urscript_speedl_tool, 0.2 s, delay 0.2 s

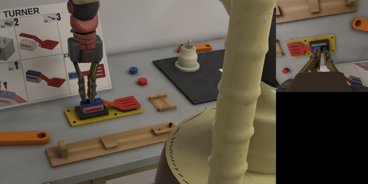R -131 702 1178, 1 100 0, -95 1 -30, 9. Camera 1594, 2 51 86, 100 -3 0

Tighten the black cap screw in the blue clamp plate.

speedl(in_tool([0.002, -0.015, 0.001, -0.01, 0.02, 1.99]), a=5)
rq_move(255)
